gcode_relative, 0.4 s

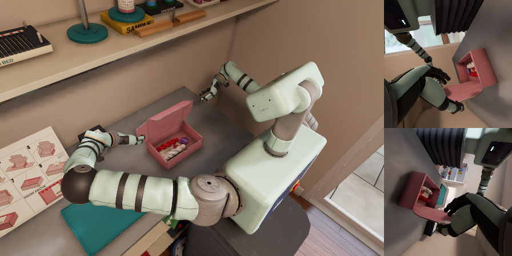R 524 -264 220, 53 57 -63, -70 71 6, 31, tips 13 18 104, 18 61 105, 3 61 105. L 504 164 218, 52 -57 -64, 70 72 -6, 58, tips 13 -4 105, 18 -74 105, 3 -75 106. Base. Camera -92 491 1017, 44 -52 -73, -68 -73 10

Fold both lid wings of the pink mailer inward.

T1 G91 G1 X11.3 Y8.0 Z-3.2 A-1.5 B-4.8 C9.6 S30.8
T2 G91 G1 X28.8 Y-14.8 Z-2.4 A1.6 B-4.8 C-9.5 S58.7
